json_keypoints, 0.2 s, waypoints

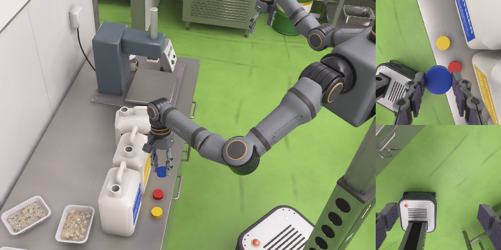R 642 -216 344, 0 0 -100, 0 -100 0, 106. L 359 544 185, -25 12 -96, 88 44 -18, 39. Camera -345 1098 1269, 53 -49 -70, -63 -77 6
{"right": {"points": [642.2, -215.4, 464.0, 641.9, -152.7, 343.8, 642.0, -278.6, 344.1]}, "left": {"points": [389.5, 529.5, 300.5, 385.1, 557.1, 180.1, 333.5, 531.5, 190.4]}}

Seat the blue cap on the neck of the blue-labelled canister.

{"right": {"points": [641.9, -215.5, 464.0, 641.8, -152.7, 343.9, 641.9, -278.7, 344.1]}, "left": {"points": [383.6, 579.2, 342.3, 361.8, 606.2, 224.8, 325.7, 574.3, 234.4]}}
